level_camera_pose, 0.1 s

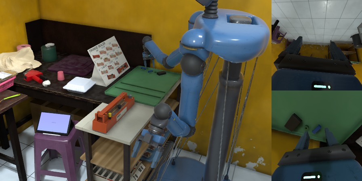R 131 870 2190, 13 99 11, -99 13 1, 55. L 50 814 960, -35 82 -44, 78 0 -62, 94. Base. Camera 932, 1 45 89, 100 -2 0
R533718798513599511401513501055 L512703490465582456578500438094 B500500500

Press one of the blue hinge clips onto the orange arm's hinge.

R533716797508600506405509471055
